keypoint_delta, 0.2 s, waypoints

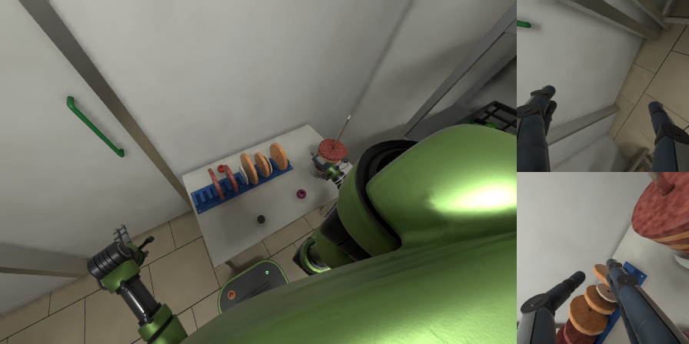R 286 665 537, -36 29 89, 62 78 0, 29, tips 0 -34 145, 12 14 157, -12 11 156. L -508 739 160, -54 64 55, 45 77 -45, 126, tips 0 75 145, 12 -74 147, -12 -74 147. Base. Head -29 56. Camera 922, 0 83 56, 100 0 0

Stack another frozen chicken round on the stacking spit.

R443477517482560471501540475t500500500i500501500m500500500 L500499501501501497500503500 B500500500 E503502
